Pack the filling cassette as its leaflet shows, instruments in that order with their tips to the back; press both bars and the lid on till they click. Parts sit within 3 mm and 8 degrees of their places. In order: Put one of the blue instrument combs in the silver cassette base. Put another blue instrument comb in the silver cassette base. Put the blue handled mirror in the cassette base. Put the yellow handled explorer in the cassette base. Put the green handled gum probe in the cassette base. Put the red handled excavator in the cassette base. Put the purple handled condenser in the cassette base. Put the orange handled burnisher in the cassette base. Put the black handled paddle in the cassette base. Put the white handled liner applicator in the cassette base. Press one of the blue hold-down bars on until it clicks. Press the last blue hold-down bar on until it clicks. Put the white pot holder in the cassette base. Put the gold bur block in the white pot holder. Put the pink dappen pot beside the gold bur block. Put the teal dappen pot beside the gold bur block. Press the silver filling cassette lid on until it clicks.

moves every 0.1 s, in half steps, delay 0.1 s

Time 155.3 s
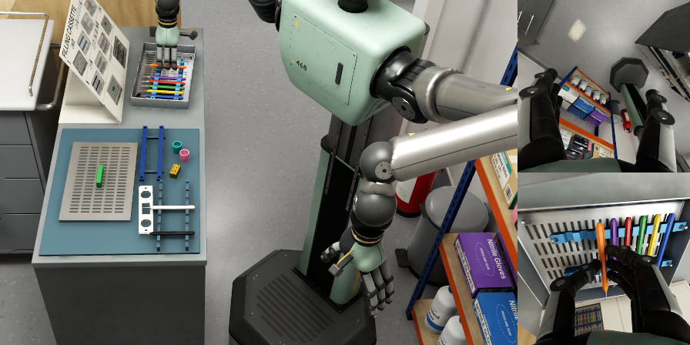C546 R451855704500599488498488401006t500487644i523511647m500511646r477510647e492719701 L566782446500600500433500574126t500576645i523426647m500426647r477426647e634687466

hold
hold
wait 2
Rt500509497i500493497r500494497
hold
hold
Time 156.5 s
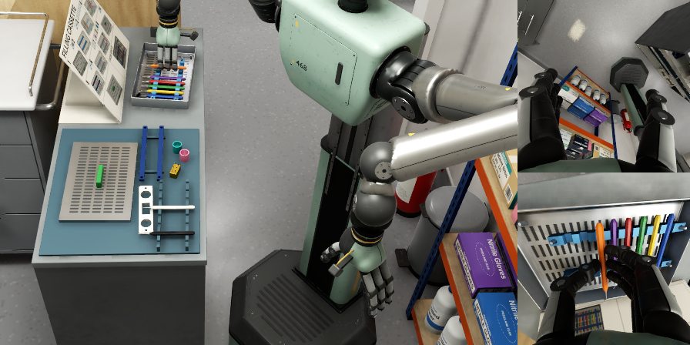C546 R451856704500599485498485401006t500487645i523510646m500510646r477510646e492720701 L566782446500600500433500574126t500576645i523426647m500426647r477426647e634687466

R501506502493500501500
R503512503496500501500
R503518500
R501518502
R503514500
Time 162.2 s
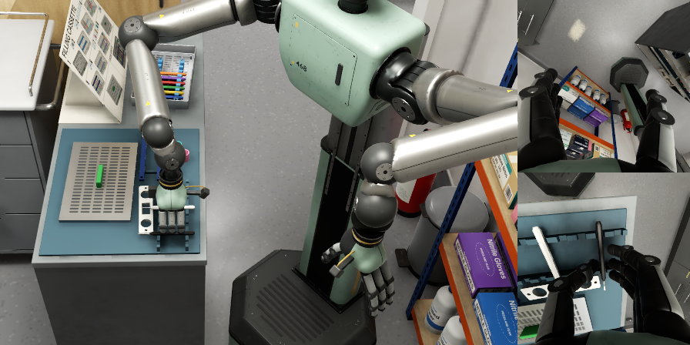C546 R467854535501599488507488401012t500484645i523514647m500514647r477514647e443756608 L566783445500600500433500574126t500576645i523426647m500426647r477426647e635687466

R501500502
hold
hold
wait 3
R501506502
R500516500
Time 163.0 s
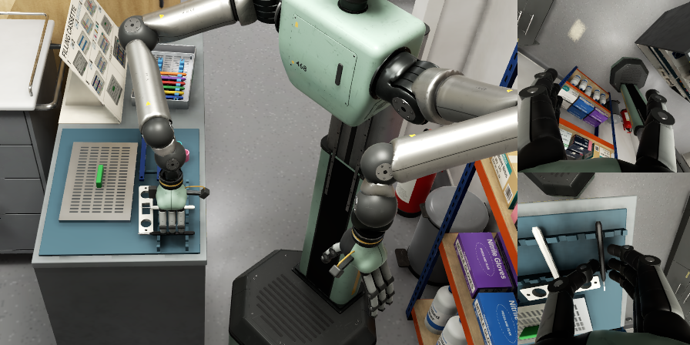C546 R467855535501599488507488401012t500484645i523514647m500514647r477514647e443757608 L567783445500600500433500574126t500576645i523426647m500426647r477426647e635687466

R500524500
R500524503
R501520504
R500514503
R500508503
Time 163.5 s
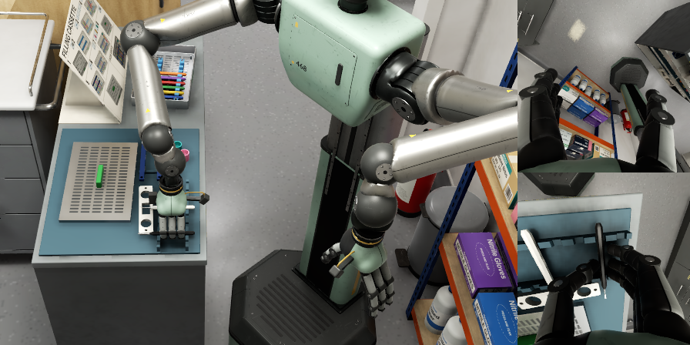C546 R468861534501599488507488401012t500484645i523514647m500514647r477514647e444760607 L566783445500600500433500574126t500576645i523426647m500426647r477426647e635687466

hold
hold
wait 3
R498498504
hold
hold
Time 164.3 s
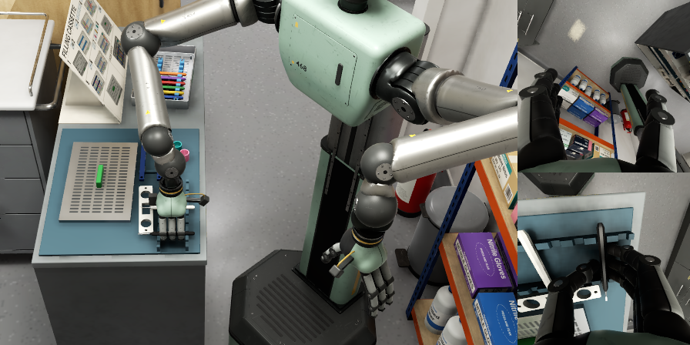C546 R467861534501599488507488401012t500484645i523514647m500514647r477514647e444760607 L566783445500600500433500574126t500576645i523426647m500426647r477426647e635687466

hold
Rt500503500i500496500m500497500r500497500
Rt500504500i500494500m500495500r500495500
Rt500504500r500495500
Rt500499500m500495500r500495500
R501500504t500502499i500498499m500499499r500499499
R501500504501500502500t500507497i500496498m500498498r500498498
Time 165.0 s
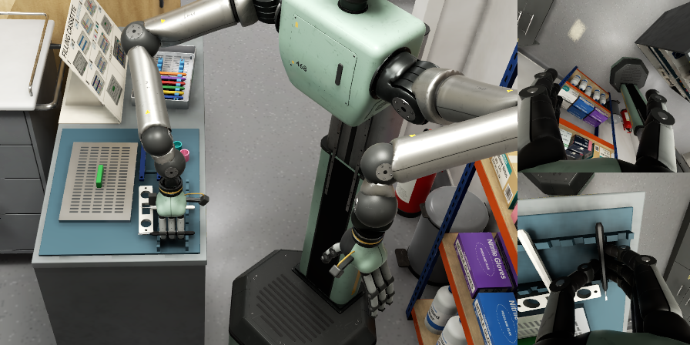C546 R467861534501599488507488401008t500485645i523510647m500510647r477510647e444760607 L567783445500600500433500574126t500576645i523426647m500426647r477426647e635687466

Rt500512495i500495497m500497498r500497498
Ri500494497m500495498r500496498
R500490503
R499476506t500509496r500495498
R499462514
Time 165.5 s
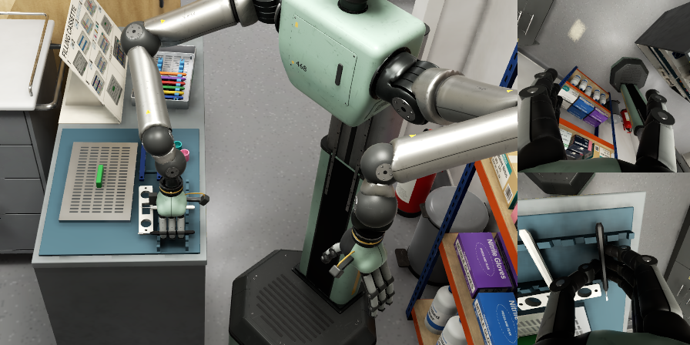C546 R467859535500599489507489401006t500487644i523510646m500511646r477511646e443759607 L566783445500600500433500574126t500576645i523426647m500426647r477426647e635687466

R497452528
R497460552
R493478579
R491490599500502500500e490482591
R490498607e498484601
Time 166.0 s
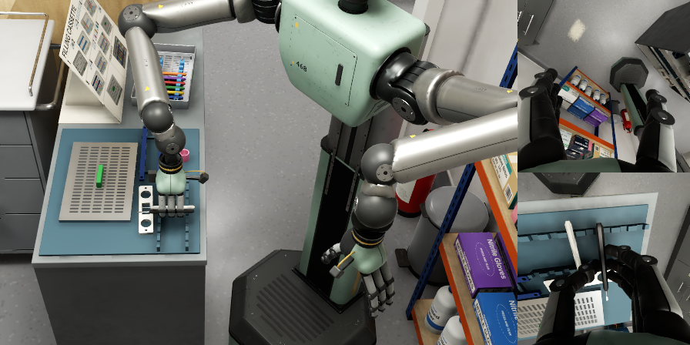C546 R466851551500599488507488401006t500487644i523510646m500511646r477511646e441754623 L567783445500600500433500574126t500576645i523426647m500426647r477426647e635688466

R490500610500502500500e504482608
R490500610e513480606
R490500610502502499500
R490500610
R490500610
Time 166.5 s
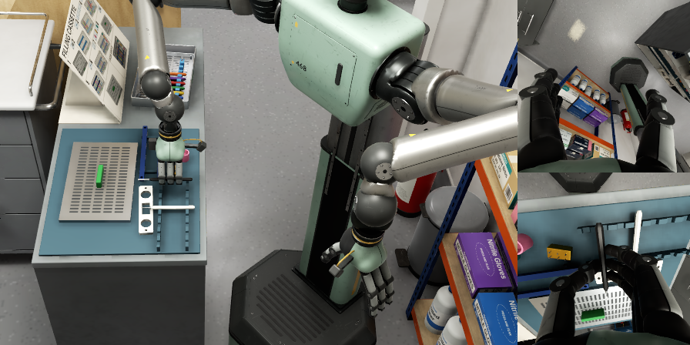C546 R463851580500599489505489401006t500487644i523510646m500511646r477511646e445748653 L566783446500600500433500574126t500576645i523426647m500426647r477426647e635687466

R491500609500502500500
R491500609
R490500610500502500500
R490498610
R491498609
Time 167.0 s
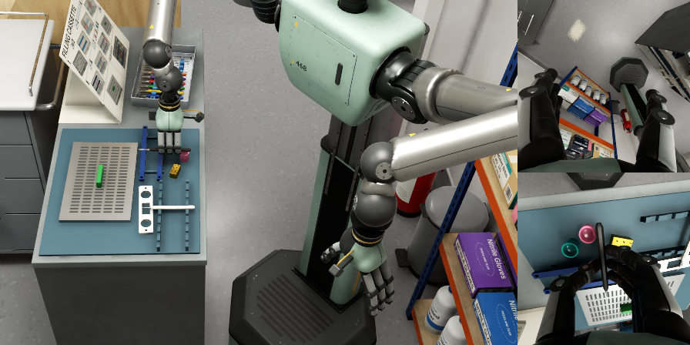C546 R460851609500599489503489401006t500487644i523510646m500511646r477511646e460738680 L566783446500600500433500574126t500576645i523426647m500426647r477426647e634687466

R492498606500502500500
R490500610
R491500609500502500500e566460552
R490500610e567464546
R490498607498502501500
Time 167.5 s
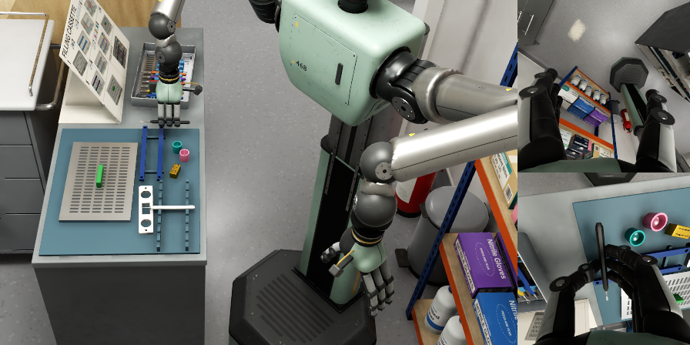C546 R457851638500599489502489401006t500487644i523510646m500511646r477511646e479727695 L566782446500600500433500574126t500576645i523426647m500426647r477426647e634687466

R491498609
R491498609500502500500
R491498609
R491500609500502500500e537480513
R492500606500502500500e533486512
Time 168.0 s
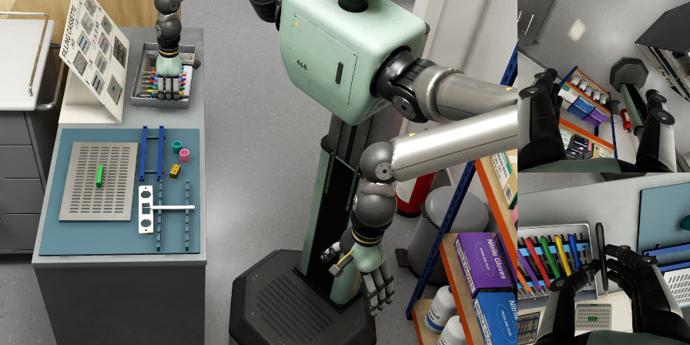C546 R455851667500599488500488401006t500487644i523510646m500511646r477511646e491718701 L566783446500600500433500574126t500576645i523426647m500426647r477426647e634687466

R492498606
R492498606500502500500
R491498609
R492498606501502502500
R494500599
